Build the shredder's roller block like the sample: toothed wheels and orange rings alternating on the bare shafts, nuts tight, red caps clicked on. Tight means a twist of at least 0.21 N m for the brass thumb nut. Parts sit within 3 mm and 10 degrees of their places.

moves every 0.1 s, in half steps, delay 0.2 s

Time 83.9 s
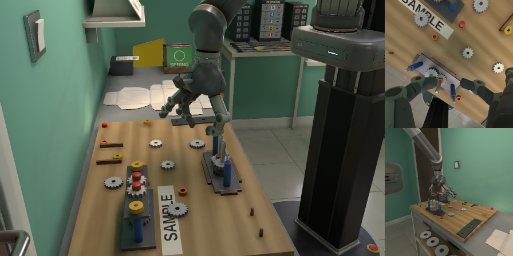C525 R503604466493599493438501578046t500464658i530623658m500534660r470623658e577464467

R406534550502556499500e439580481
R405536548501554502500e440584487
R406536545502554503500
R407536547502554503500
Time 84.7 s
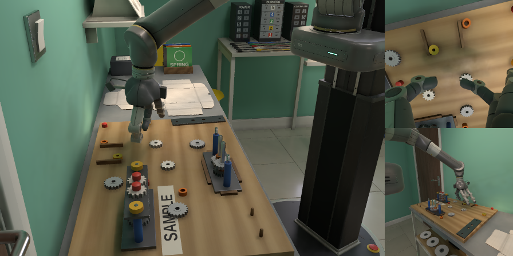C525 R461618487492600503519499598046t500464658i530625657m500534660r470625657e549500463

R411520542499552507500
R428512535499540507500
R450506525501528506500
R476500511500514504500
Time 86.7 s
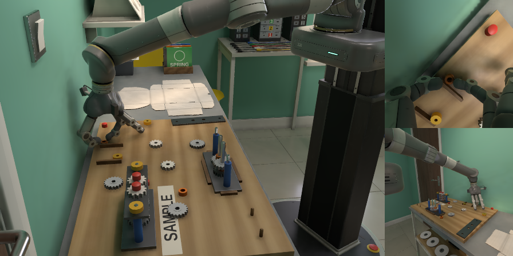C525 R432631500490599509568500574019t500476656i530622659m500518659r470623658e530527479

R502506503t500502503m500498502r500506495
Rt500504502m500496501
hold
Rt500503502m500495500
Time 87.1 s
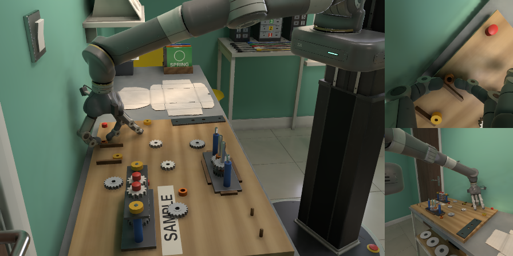C525 R432631500489599509568501574021t500477656i530625657m500521660r470621661e530527479

Rt500502502m500495500
Rt500502502m500495500
Rt500502501m500495500
Rt500503501m500495500
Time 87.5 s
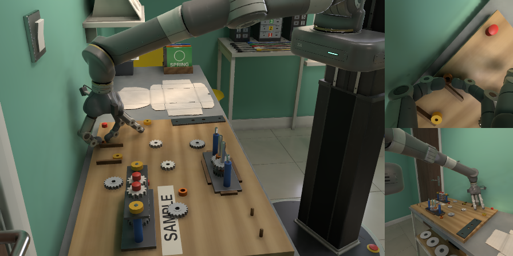C525 R432631500489599509568501574010t500481657i530625657m500515660r470625657e530527479

Rm500495500
Rt500503501
Rt500503501
Rt500503502
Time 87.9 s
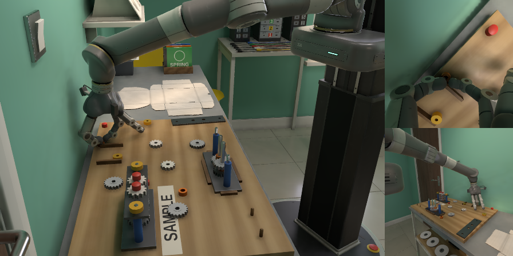C525 R432631500489599509568501574002t500483656i530625657m500509660r470625657e530527479

Rt500503502
R502504503t500503502
R503500505t500503501
R503486505t500504501
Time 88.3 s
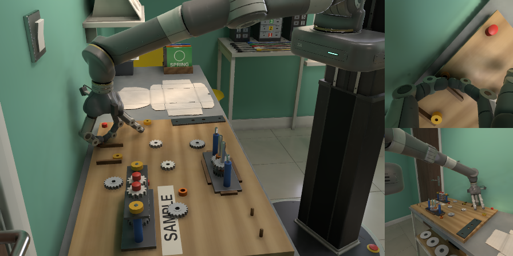C525 R432631500489599509568501574000t500487657i530625657m500507660r470625657e530527479

R507466501t500500499m500497498e508484486
R524444486t500501499i500497503m500495497r500497502
R547434474i500495504r500495504
R566436466500498500500i500494505r500495504
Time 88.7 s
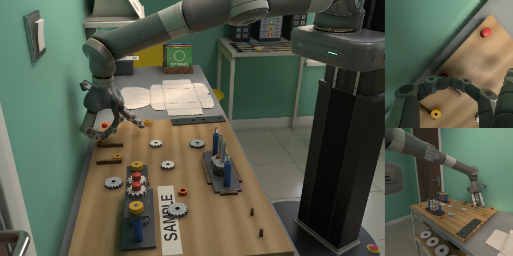C525 R433626500490599509568500574000t500488658i530625657m500508661r470624657e531525477

R577446462502496499500i500495504m500496498r500492506
R584456458i500494505r500492506
R589462458i500494504r500493505
R590468457501498497500t500500499i500496503m500497498r500496503
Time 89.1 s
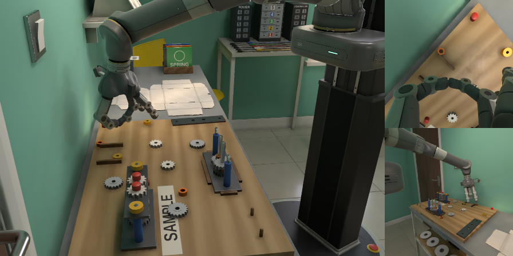C525 R448613493489599509566501575000t500488657i530618662m500507660r470617663e543511465

R590472457r500497502e580462458
R591474454501498497500i500497502e586464461
R593478453t500501500i500498501e586468466
R594480455502496499500
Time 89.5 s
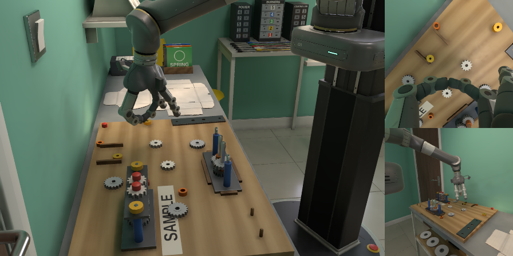C525 R467606483489599509565501576000t500487657i530614666m500507660r470611667e560500454

R592484456i500499500
R592488456501498497500
R592490456501498497500
R593494453
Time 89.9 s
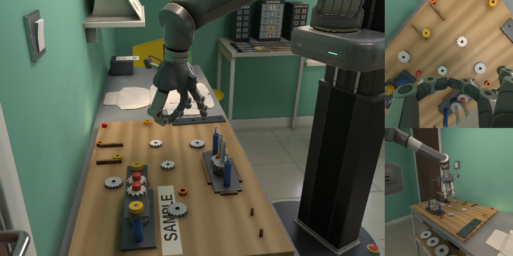C525 R488602473488599509564501577000t500487657i530611667m500507660r470610668e581492448

R593498453499496498500
R590506457
R583512461e582504496
R563516470502498499500
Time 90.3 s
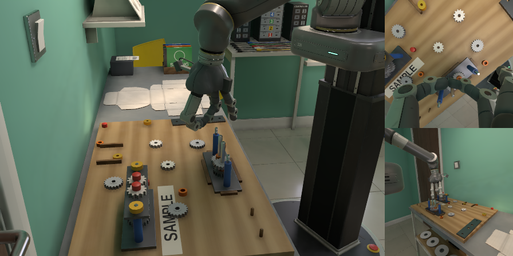C525 R508601463488599508562501579000t500487657i530610667m500507660r470610668e601488445

R539518480
R517512490
hold
R500500500
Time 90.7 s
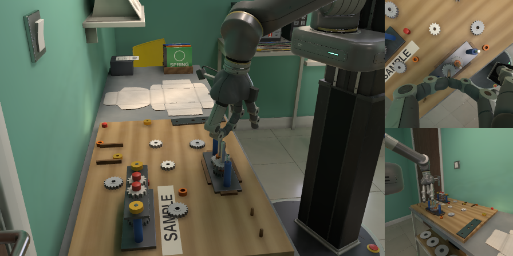C525 R521604457488599509561500579000t500487657i530610667m500507660r470610668e615489445

Rt500500499
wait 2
R497484502500494500500t500499500i500501499m500500499r500501499
R490470506501486497500t500495501i500507496m500506500r500507495
R477470513503470496500t500490502i500510493m500514500r500512491
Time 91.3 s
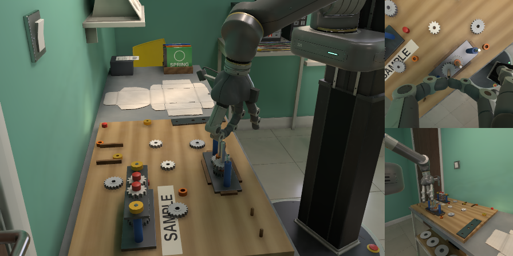C525 R521604457489599509561500579000t500487657i530610667m500507660r470610668e615489445

R464480518503454496500t500489501i500511492m500515501r500511491
R457490517504444495500i500508493r500508493
R456496520504438495500t500496500m500505500
R457502522504438495500
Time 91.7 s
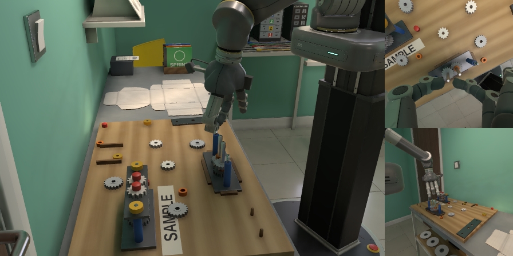C525 R515598460489599507537497593019t500478658i530622660m500520660r470621659e610482448

R455504522503438498500i500504496m500499500
R454506521503438498500m500499500
R456508520505440497500i500505496
R454510521505440497500i500505496
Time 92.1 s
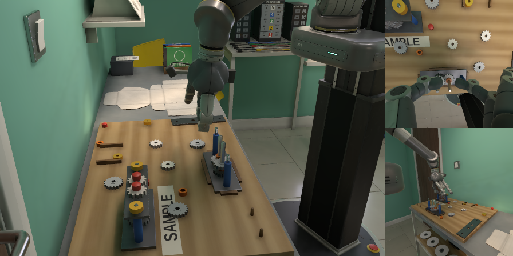C525 R505599464489599505489493599024t500475658i530621660m500522660r470624657e595475453

R457512521503438498500i500503497e439490527
R457512521503438498500i500500499
R455512522503438498500i500501499
R454514521503440498500i500503497
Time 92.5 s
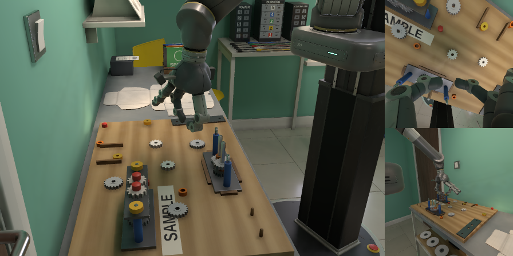C525 R495602469489599504444491583023t500475658i530624658m500522660r470624657e581472459

R454514521504440500500i500503497
R457514521504438500500i500503497
R457514522504438500500i500504497
R455516522503440501500
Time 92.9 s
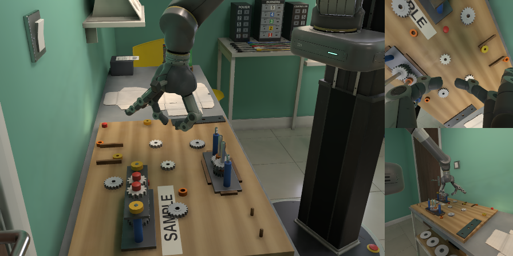C525 R485605473489599502413489547023t500475658i530622660m500522660r470624657e568470466

R456516520503440501500i500502498
R456516520504438500500
R457516521504438500500e453512535
R455516522503438501500
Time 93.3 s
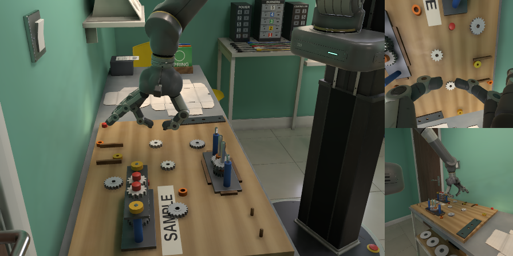C525 R475608478489599500401489501023t500475658i530625657m500522660r470624657e555471475

R455516522503438501500
R455516522504440503500
R456518520504440503500
R456518520504438503500
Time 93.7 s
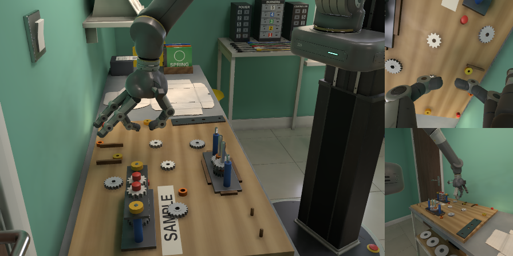C525 R465612483489599498412490454023t500475658i530625657m500522660r470624657e544474484

R455518522504438503500
R455516522505440504500
R456518520505440504500
R456516520504438503500
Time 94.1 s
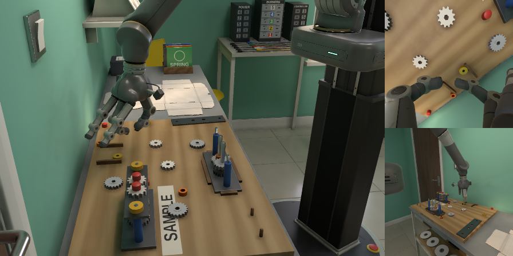C525 R455616487489599496443491418023t500475658i530625657m500522660r470624657e535478494

R455518522504438503500e467532539
R455516522505440504500
R458518519503440505500
R456516520503438505500
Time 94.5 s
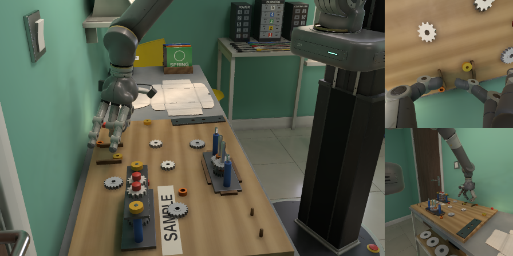C525 R445620492490599495487494401023t500475658i530625657m500522660r470624657e527485503

R455516522505438504500
R456514520505440504500
R460512518503444505500
R468508516503458505500
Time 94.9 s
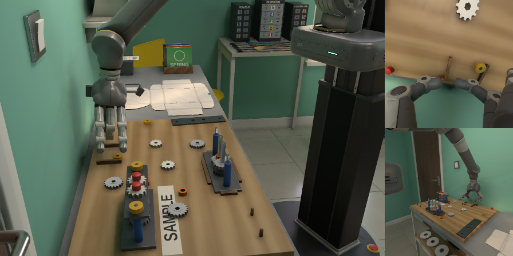C525 R436624496490599493534497406023t500475658i530625657m500522660r470624657e520493512

R479504512502472503500
R490500503501484502500
hold
hold
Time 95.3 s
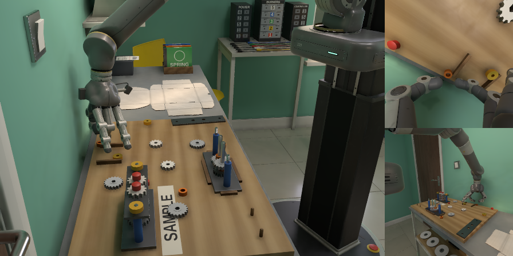C525 R429625499489599492560500420023t500475658i530625657m500522660r470624657e517500518

R501514502
R501528502
R502532499
R500524500
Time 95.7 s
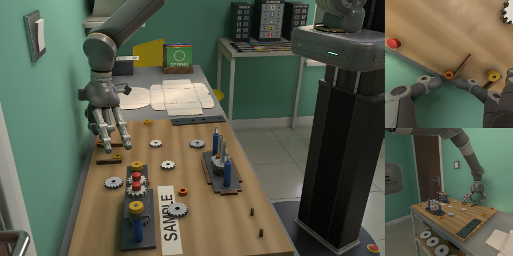C525 R429627500489599492561500421023t500475658i530625657m500522660r470624657e517501519

R500514500
hold
Rm500501502
hold
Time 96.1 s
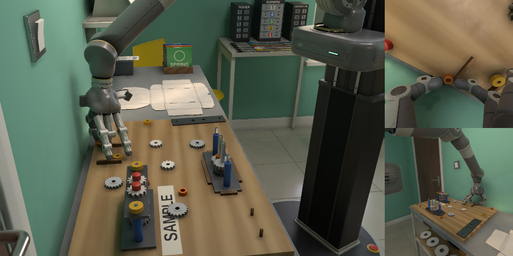C525 R429631499489599492561500421023t500475658i530625657m500521659r470624657e516505519

Rt500504500m500498502
Rt500505500m500497502
Rt500505500
Rt500504500m500497502
Rt500499500m500497502
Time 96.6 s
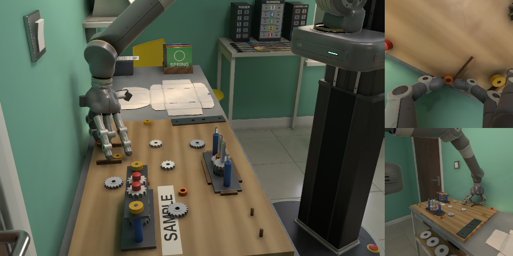C525 R429631499489599492561500421017t500478658i530625657m500519659r470624657e516505519

Rm500497501
Rm500496501
hold
Rm500497502
Rm500497502
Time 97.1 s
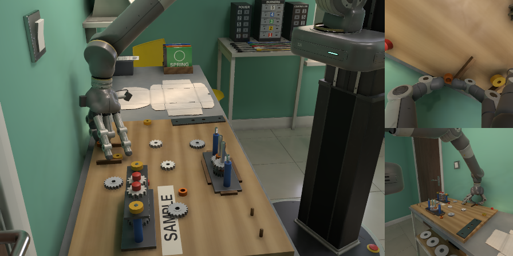C525 R429631499489599492561500421013t500478658i530625657m500515659r470624657e516505519

Rm500497502
Rm500496501
Rm500496501
Rm500496501
Rt500502499m500501501
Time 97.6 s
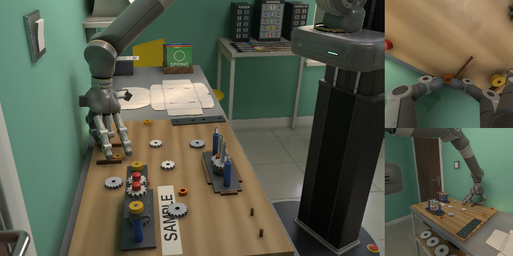C525 R429631499489599492561500421009t500478658i530625657m500510659r470624657e516505519

Rt500505499i500497502m500499500r500499501
Rt500507498i500493506m500496498r500496504
R502504499t500508497i500493506m500493497r500493506
Ri500492506r500492506
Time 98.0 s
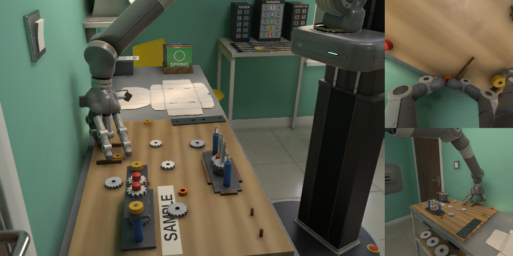C525 R429631499489599492561500421003t500480658i530623659m500507658r470624657e516505519

R503498496t500506497i500492506m500495498r500492506
R503494496t500507498i500492506r500492506
R502480495t500507497i500492505r500492506
R505464497500502500500t500506498i500492505m500495499r500492505
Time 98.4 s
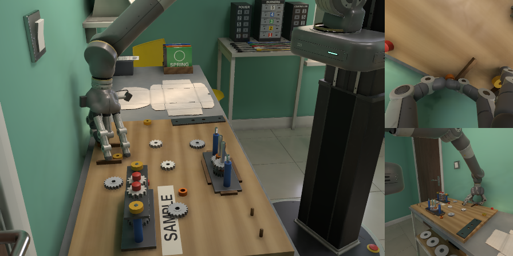C525 R429631500489599492561500421000t500484657i530614666m500503656r470617663e516505519

R525446488500512500500i500492505m500494498r500492505
R548438480502522499500i500492505r500492505
R568442469501530497500t500506497i500492504r500492505e542414456
R556466473501524497500i500496502r500492504
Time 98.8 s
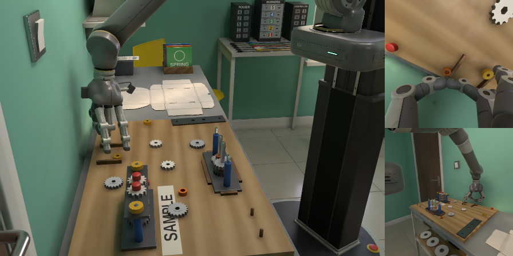C525 R433622498489599492556500417000t500485658i530604672m500503658r470607669e518497518

R525488488t500503499i500493503m500498500r500491504
R504500500501502497500t500501499i500498501m500501501r500495503
Rt500501499i500504497r500503499
Ri500510495r500509496
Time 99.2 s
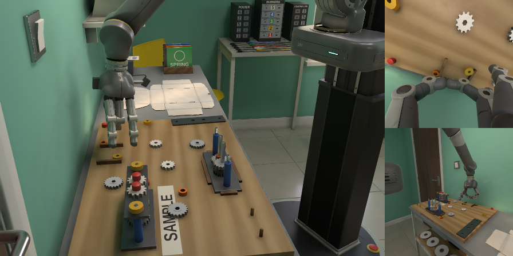C525 R442616493488599494544500410000t500485658i530596676m500504658r470597675e525484511

R500498500500500500500i500510494r500509495
R500488500500506500500t500499499i500510494m500504500r500510494
R500478500500514500500t500494499i500514490m500511501r500514490
R500476500497532499500t500491500i500515490m500516501r500516489
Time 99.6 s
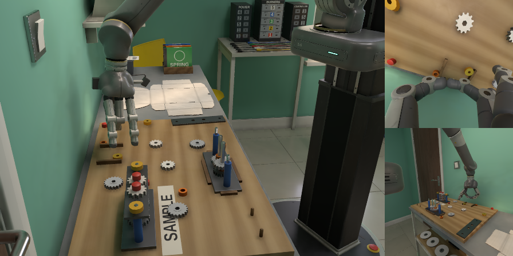C525 R442616494489599494543500410000t500485658i530605671m500505659r470605671e525484511

R498478501496548497500i500512491m500514501r500513490
R497484502495556496500i500508493r500508493
R497488499495560496500
R498492501496562497500m500501500r500505496
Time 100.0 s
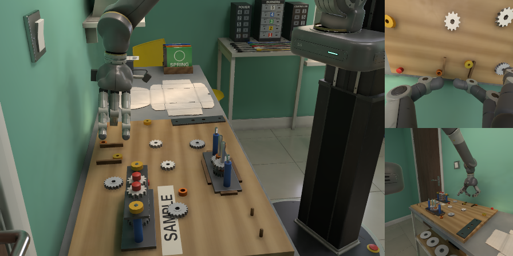C525 R442611494489599495516497401020t500477658i530621660m500521660r470622660e527481509

R498492501496562497500i500502499r500505496
R498494501496562497500i500501500
R498494501495560498500r500503497
R500496500495560498500
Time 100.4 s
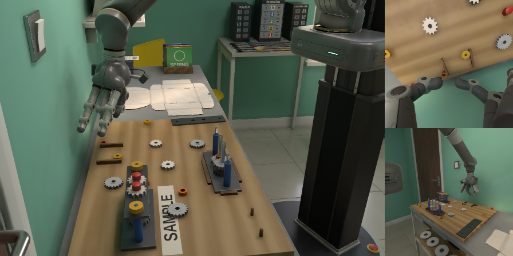C525 R442609494489599497469494405024t500475658i530626656m500523660r470623659e528482504

R495496503496562500500e508512468
R481494511497568499500
R472496515496576497500r500507494
R469496519496580497500r500513490
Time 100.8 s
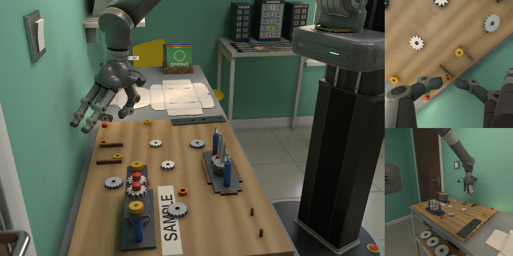C525 R445608492489599497434491426024t500475658i530625657m500523660r470614666e531482498

R471496518496578497500r500525481
R475498512496576497500i500502498r500533476
R471496514497578499500i500505496r500535473
R468496513497578499500i500511491r500535472
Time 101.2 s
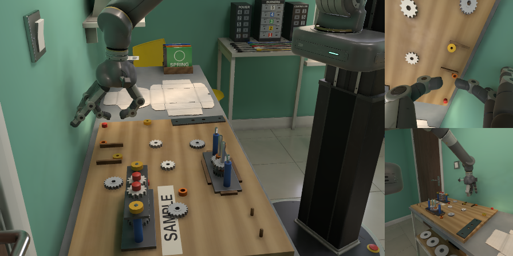C525 R444608493489599499407490465024t500475658i530614666m500523660r470600673e533484492

R466496517497576499500i500518486r500534470
R468498516497574502500i500525481
R469498515497572504500i500531476r500528473
R472496516497570504500i500536472r500524475e502532474
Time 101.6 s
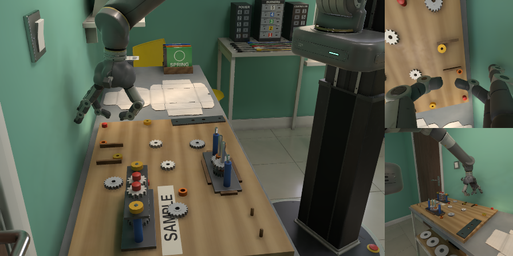C525 R444608493490600501402490516024t500475658i530596677m500523660r470615665e534487487

R475496512497568502500i500540468r500517479
R480498509497564502500i500542465r500498503
R482500508497562504500i500540464r500492508
R484500509498562505500i500535465r500491510
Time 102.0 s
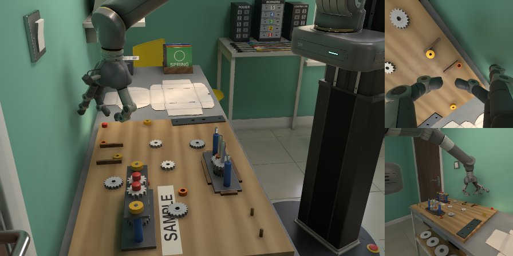C525 R442608494491600503422491563024t500475658i530603673m500523660r470635646e534493482

R491500505497560504500i500524472
R498502501495560503500i500504495r500496504
R498502501496562505500i500492509r500498502
R498502501497562504500i500491510
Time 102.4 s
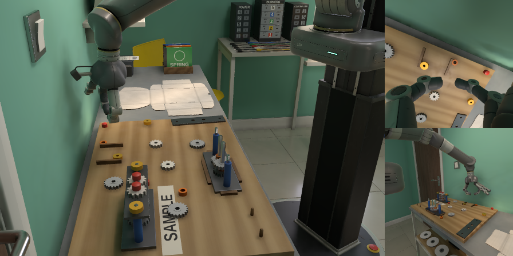C525 R439608495490599505461491592024t500475658i530637644m500523660r470626655e535498478

R498502501497560504500i500494506
R498502501496560505500i500498502e506526483
R497502502496560505500
R498504501496562505500i500502498
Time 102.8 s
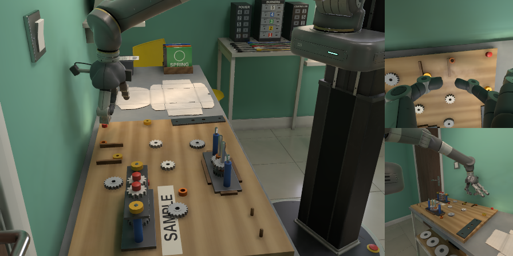C525 R439608495490599507508494600024t500475658i530625657m500523660r470625657e536503475

R498504501496562505500i500501499
R495508503496558505500
R490516506496550505500i500502498
R477544513499530503500i500502498
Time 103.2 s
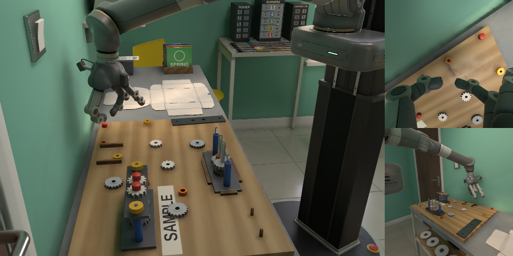C525 R438609496490599508553498585024t500475658i530624658m500523660r470625657e537508472

R467572518501510502500
R472572516e473558526
R484552509e484544516
R495526503
